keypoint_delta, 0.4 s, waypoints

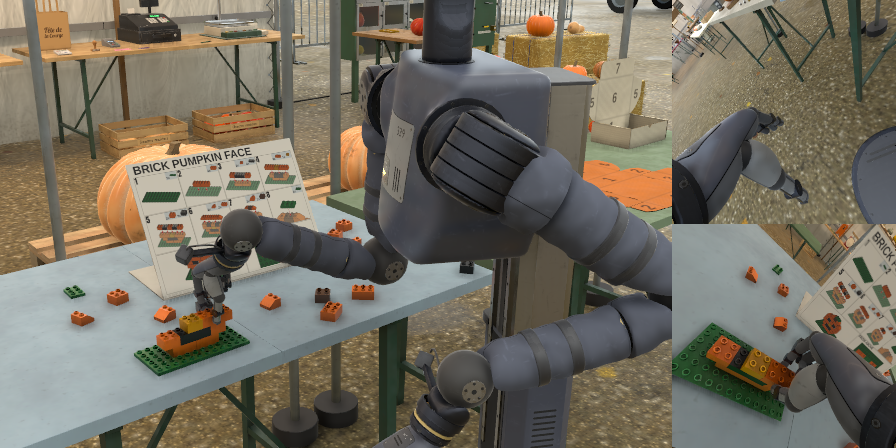R -236 662 1361, 0 100 1, -60 -1 80, 14, tips 15 26 124, 16 66 125, 6 45 63, -10 43 56, -22 42 51. L 69 728 890, 6 100 3, 97 -6 24, 96, tips 15 12 123, 21 -106 124, 4 -106 125, -13 -107 122, -28 -104 102. Base. Camera 1523, 0 34 94, 100 0 0

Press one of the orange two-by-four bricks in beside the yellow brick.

R500500500494500512511500490t501509498i501490498m500500500r500499500l500500500 L500500500500499500500499500 B500500500
